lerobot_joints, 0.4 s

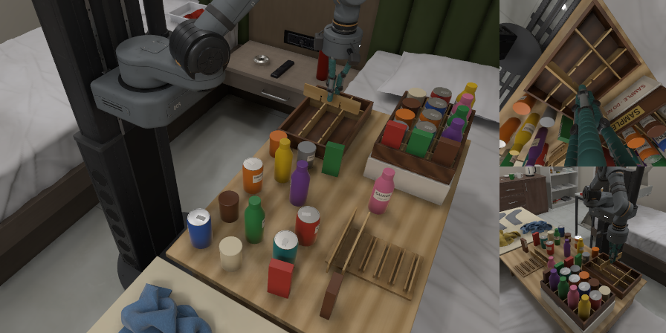R joints -3 -59 41 94 -15 54 -129, 409 360 924, 0 -1 -100, 6 100 -1, 9. Torso joints 787. Base. Camera 719 -603 1562, -38 62 -69, 85 53 0
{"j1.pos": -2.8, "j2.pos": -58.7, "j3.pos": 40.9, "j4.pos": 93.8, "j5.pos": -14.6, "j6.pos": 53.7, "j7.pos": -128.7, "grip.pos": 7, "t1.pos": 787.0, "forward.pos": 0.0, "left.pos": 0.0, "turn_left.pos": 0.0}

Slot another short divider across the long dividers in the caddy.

{"j1.pos": -4.6, "j2.pos": -58.8, "j3.pos": 46.5, "j4.pos": 91.5, "j5.pos": -13.0, "j6.pos": 49.0, "j7.pos": -129.7, "grip.pos": 0, "t1.pos": 787.1, "forward.pos": 0.0, "left.pos": -0.1, "turn_left.pos": 0.0}
